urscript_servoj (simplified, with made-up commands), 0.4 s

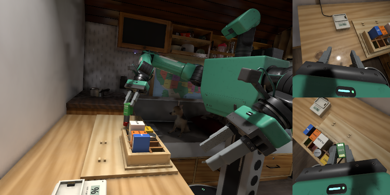R joints 113 49 -117 121 -107 45 44, 588 -146 951, 48 35 -80, 59 -81 0, 24. L joints 24 27 11 121 55 -104 166, 573 326 948, 57 -41 -71, -57 -82 1, 60. Torso joints 555. Camera 833 534 1096, -43 -89 -15, -90 42 10
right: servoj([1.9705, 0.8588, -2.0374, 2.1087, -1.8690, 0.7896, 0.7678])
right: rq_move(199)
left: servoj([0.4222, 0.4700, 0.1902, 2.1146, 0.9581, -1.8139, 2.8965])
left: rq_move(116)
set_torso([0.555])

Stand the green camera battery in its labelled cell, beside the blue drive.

right: servoj([2.0043, 0.5911, -1.9448, 2.1339, -1.9870, 1.0668, 1.3717])
right: rq_move(225)
